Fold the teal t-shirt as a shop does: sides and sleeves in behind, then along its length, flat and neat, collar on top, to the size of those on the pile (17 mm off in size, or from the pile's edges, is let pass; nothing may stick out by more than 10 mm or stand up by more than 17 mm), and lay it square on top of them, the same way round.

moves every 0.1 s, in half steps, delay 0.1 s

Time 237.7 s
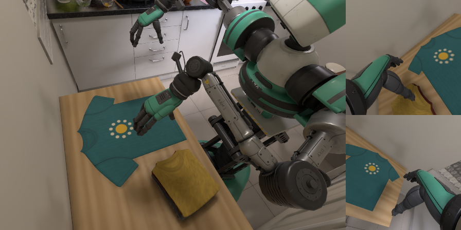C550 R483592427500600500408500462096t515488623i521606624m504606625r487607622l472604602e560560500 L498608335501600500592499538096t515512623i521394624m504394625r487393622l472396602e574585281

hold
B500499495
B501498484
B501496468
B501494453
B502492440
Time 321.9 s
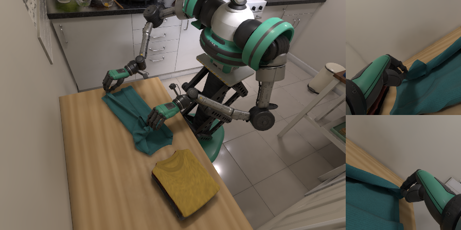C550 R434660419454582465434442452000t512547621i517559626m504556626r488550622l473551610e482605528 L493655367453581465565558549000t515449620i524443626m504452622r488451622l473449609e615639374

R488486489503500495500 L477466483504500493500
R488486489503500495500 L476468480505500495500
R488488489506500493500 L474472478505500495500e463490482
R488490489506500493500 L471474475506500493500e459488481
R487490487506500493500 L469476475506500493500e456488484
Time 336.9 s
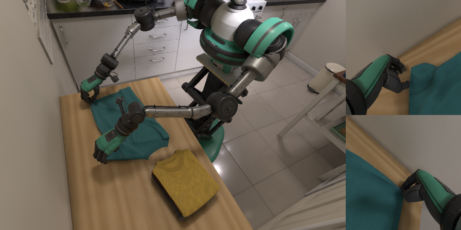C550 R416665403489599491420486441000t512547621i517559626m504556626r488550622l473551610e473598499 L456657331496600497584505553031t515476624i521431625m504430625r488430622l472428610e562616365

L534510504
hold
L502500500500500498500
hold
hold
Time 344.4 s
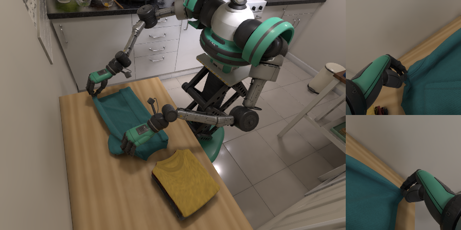C550 R420657407469592477426461445000t512547621i517559626m504556626r488550622l473551610e475600514 L473658339471594482581534548000t516454621i521441626m504444624r488449622l472446610e592634368

R509498506 L508496508497494505500
hold
Lm501507497l500501500
hold
hold
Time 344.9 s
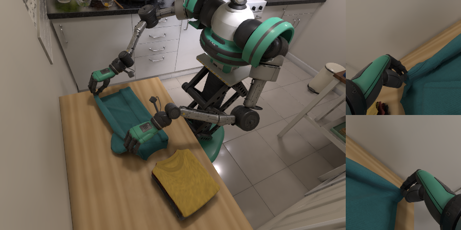C550 R422656409465590474428456446000t512547621i517559626m504556626r488550622l473551610e476601516 L475657340467592478577539550000t516454621i521441626m504445624r488449622l472446610e594636370

R505498505497500503500 L505498505497498503500
R510498508497500505500 L510496508494496507500
R512498511496500507500 L512494511494496509500
R512496511494500507500 L512494511494496509500
R512500511495500505500 L512496511494496509500i499521492
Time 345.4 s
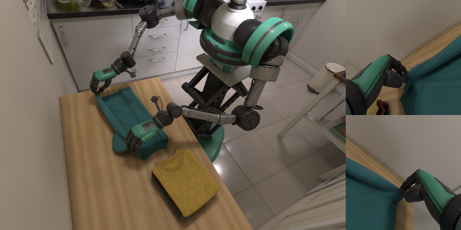C550 R423656410463589473429454447000t512547621i517559626m504556626r488550622l473551610e477602518 L476657341465590475575543551000t516454621i521441626m504445624r488449622l472447610e596638372

R512502509495500505500 L512498511494496507500e516508510
R512502509497500505500 L512498511494496507500t503477488
R510502510497500505500 L512500511496494507500m501508496r500501500
R510502510494500507500 L512500511496494507500t503477488l500501500
R510504510494500507500e504502509 L512504511495496505500
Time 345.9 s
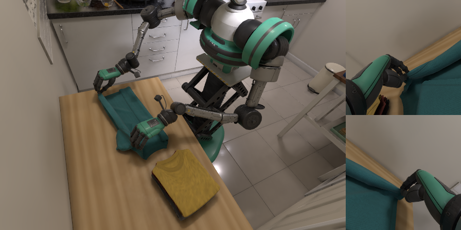C550 R427656413458585469432448449000t512547621i517559626m504556626r488550622l473551610e479604522 L479656344459586469568552552000t516453621i528445625m504445625r488449622l472447610e601640376

R510506508497500505500 L510506510495496505500m500509496
R508504508497500505500 L510506508497496505500
R510508508497500503500 L510508508497496503500
R508508508497500503500 L510508508495498503500t503477488
R506508508497500503500 L508510508495498503500r500501500
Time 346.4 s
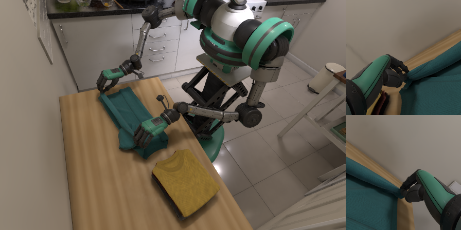C550 R429657415453581465435442451000t512547621i517559626m504556626r488550622l473551610e480605525 L482657346456582464564557552000t516453621i528445625m504444625r488450622l472448610e604643381

R506508508497502505500 L507510506497498503500
R507508506 L507510506497496503500t503477487l500501500
R507510506498500502500 L507510506
R505508505 L507510506500498502500
R503510505500500502500 L505510503500500502500
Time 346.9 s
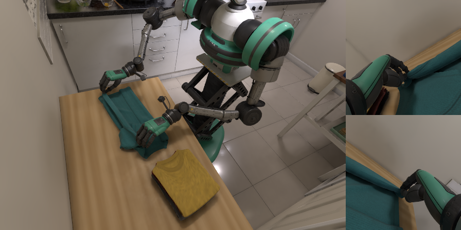C550 R431660416451579464436439453000t512547621i517559626m504556626r488550622l473551610e482607526 L484660348455580461561560552000t516453621i528445625m504444625r488451622l472449610e606644385

R503508503 L503510503498500502500
R505508503 L504510501498498502500
R503508503 L503510503
R503508505 L503508503
R502506502 L502506500500500502500
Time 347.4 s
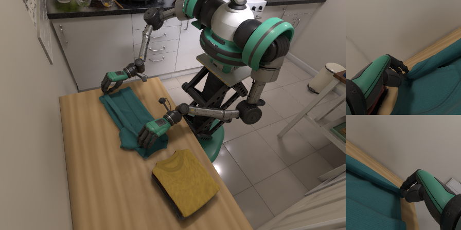C550 R432662418450579464437438453000t512547621i517559626m504556626r488550622l473551610e483608526 L485663349454579460560561552000t516453621i528445625m504444625r488451622l472449610e607645388

L502502500
hold
L500498500
hold
hold
Rt506521489i503480492m501491495r500501500l500501500 Lt503480489i492515493m501508496r500499500l500499500
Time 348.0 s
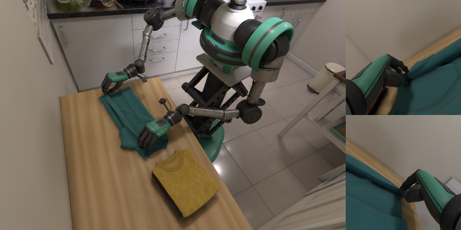C550 R432663418450579464437438453000t512547621i517559626m504556626r488550622l473551610e483608526 L485663349453579459559562552000t516453621i528445625m504444625r488451622l472449610e608645389

R502498500t504507496i503488495m500497497r500505500l499505500 L500498500t501493496i493507496m501503498r500494500l500495500
Rt502491502i502500499m500504499r500507500l499511500 Lt501510502i496498499m500496500r500490500l499487501
Rt501485503i501504500m500506500r500507499l500508500 Lt502516504i498495500m500495500r500493500l500490500
Rt501484504i501505500m500506501r500508500l500506500 Lt503518504i499494500r500492500l501495499
Rt500490502i501504500m500503500l501504500 Lt501510502i499495500l501497499
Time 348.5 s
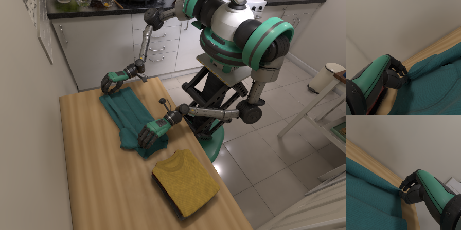C550 R432663418450579464437438453009t515536623i521560625m504560625r488557621l472561610e483608526 L485663349453579459559562552008t515463624i521441625m504439625r488442622l472438610e608645389

Rt500497500i500501500m500501500 Lt500503500i500499500
Rt500501500 Lr500499500
R500498500t500499500i500501500m500501500r500502500l500502500 Lt499500500i500499500m500499500r500498500l500498500
Rt500499500i500501500 L500498500t500501500
R500496500t500497500i500503500m500503500r500504500l500504500 L500496500t500503500i500496500m500497500r500497500l500496500
R500494500i500503500m500503500 L502494500i500497500l500497500
Rt500496500i500504500m500504500r500504500l500504500 Lt500504500i500496500m500496500r500496500l500496500
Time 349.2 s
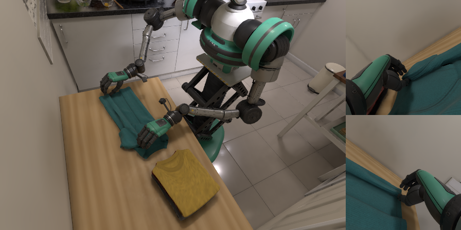C550 R432663418450579464437438453019t515530624i521563625m504563625r488564622l473566610e483608527 L485663349453579459559562552019t515470624i521436625m504436626r488435622l473434609e608645388

R502496502m500503500 L502496500
R503494503t500497500i500503500m500504500r500503500l500503500 L502494502t500504500i500497500m500496500r500496500l500497500
R503494503 L503494503r500498500
R504494501t500497500i500503500m500503500r500503500l500503500 L503494503t500503500i500497500m500497500r500497500l500497500
R505492503500500498500 L505492503500500498500
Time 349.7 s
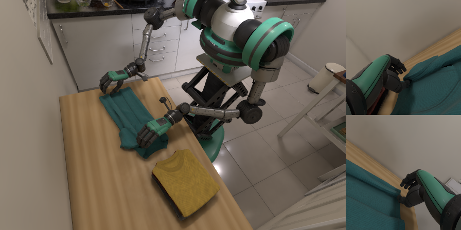C550 R433661418450579464437438453029t515525624i521568625m504569625r488569622l473571610e483608527 L486662349453579459559562552029t515475624i521431625m504431626r488430622l472429609e608645388

R507490506501500496500t500497500i500503500m500502500r500502500l500502500 L507492506503502497500t500502500i500498500m500498500r500498500l500497500
R509490506503500495500 L509490506503502495500
R509490506505500495500m500501500r500501500l500502500 L509490506505502495500t500502500i500499500m500499500r500499500
R509488506505500495500r500501500 L507488506506500493500
R507484506504500493500 L507486506506500493500i500499500
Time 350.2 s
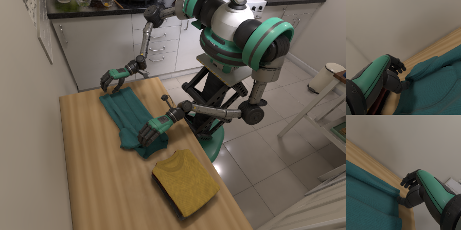C550 R435659420453581465435442452035t515522624i521572625m504572625r487572622l473574610e483605529 L488659351455581462562559553034t515478624i521429625m504428626r488428622l472425609e610645387

R503482503506498491500 L505482505506500493500
R503480503506498491500 L503480503508500492500
R503476503506500491500 L502476502508500490500
R503476503508500490500 L502474500508500490500e486492479
R502474500508500490500 L502474500508500490500
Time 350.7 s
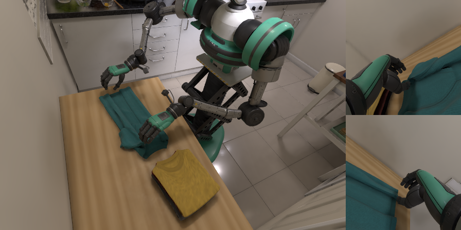C550 R436655421459586469431449449035t515522624i521572625m504572625r487573622l473575610e481601531 L489655352462586467566550556036t515479624i521428625m504428626r488427622l472425609e608644384

R500476498508500490500 L500476500508500490500
R498476498509500488500 L498476500510502490500
R495476497509500488500l500499500 L497476497511504488500t500499500i500501500
R493476494509500488500 L495478495509504488500
R492478492511500488500i500499500m500499500r500499500 L492478492509506488500t501498500m500501500r500501500l500501500
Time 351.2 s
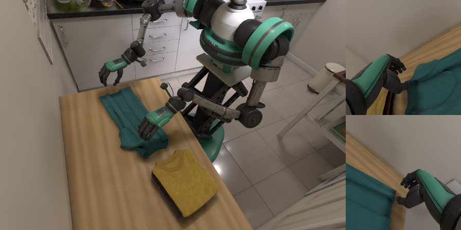C550 R436649421469592477426461445035t515522624i521572625m504572625r487573622l472575610e479596530 L489649352470592475571539559036t515479624i521428625m504428626r488427622l472425609e602642379

R490478492511500488500e485478482 L490478492511508488500t500499500
R491482494507500489500 L492482492508506490500
R497490497503500495500 L495490497
hold
hold
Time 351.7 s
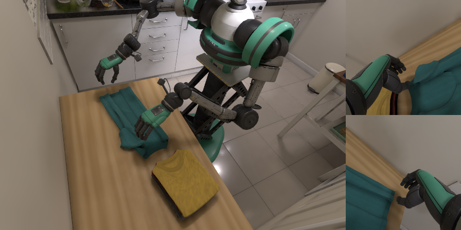C550 R434644419478596483423472443034t515522624i521571625m504571625r487572622l472574610e476592527 L488645350478596483577528558033t515477624i521429625m504429626r488428622l472426609e596639374

hold
R500500500
B501501500
B505508500
B514520500
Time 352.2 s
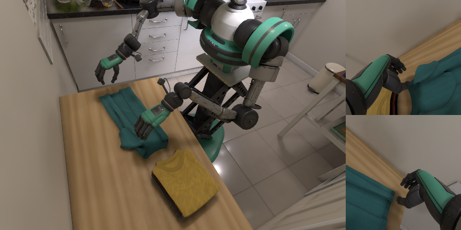C550 R434644419478596483423472443034t515522624i521571625m504571625r487572622l472574610e476592526 L487644350478596483577528558033t515477624i521429625m504429626r488428622l472426609e595639374

B522532500
B528540500
B528541500
B524535499
L501496506500502500500 B516523499
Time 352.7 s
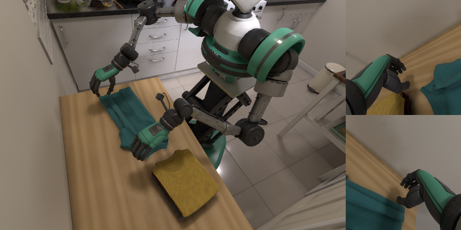C550 R434644396478596484423472443034t515522624i521571625m504571625r487572622l472574610e476592507 L487645327478596483577527558033t515477624i521429625m504429626r488428622l472426609e595639354

hold
hold
hold
hold
L501502494
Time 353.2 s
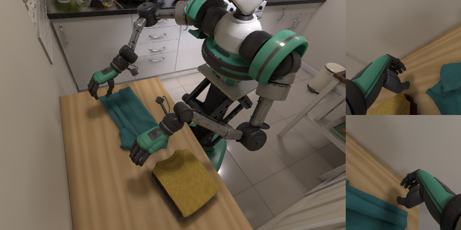C550 R434644394478596483423472443034t515522624i521571625m504571625r487572622l472574610e476592500 L487644325478596483578528557033t515477624i521429625m504429626r488428622l472426609e595639347

hold
hold
hold
hold
hold
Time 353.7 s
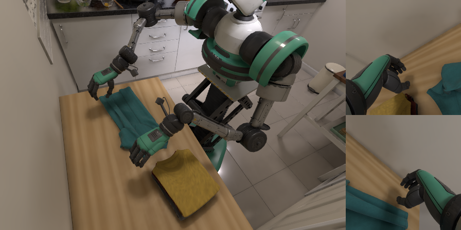C550 R434644393478596483423472443034t515522624i521571625m504571625r487572622l472574610e476592500 L487644324478596483577528557033t515477624i521429625m504429626r488428622l472426609e595639347

Lt501500500i500499500
Lt518492500i501488501m500493502r500498500
Lt542473491i502467497m500476503r499487502l498495500
Lt550453475i504446484m500444495r498467500l495485498
Lt532441460i504450478m501431478r496440484l490463487
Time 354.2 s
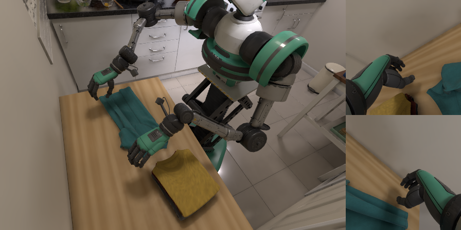C550 R434644393478596483423472443034t515522624i521571625m504571625r487572622l472574610e476592500 L487645324478596483577528557038t547461621i522405625m503412629r487419623l471423609e595639347

Lt500444459i503467480m501448474r496449480l490460479
Lt485463471m501475481r498470482l494474483
Lt495489490l499491492
Lt500503503i496512510m500508507r500499499
Lt498517512i491541524m499551523r501523513l501510507
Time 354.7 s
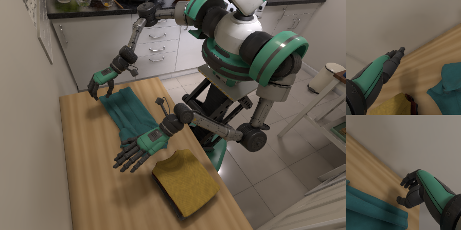C550 R434644393478596483423472443034t515522624i521571625m504571625r487572622l472574610e476592500 L487645324478596483577528557029t562399574i526362602m504348604r483361604l461382590e595639347

Lt485529514i491572523m500593503r504574510l506543515
Lt473539506i496570511m502591462r506592474l513573493
Lt468540494i500549499m503552453r506566448l514564465
Lt476528492r503524459l518530460
Li500507498r501503485l506505475
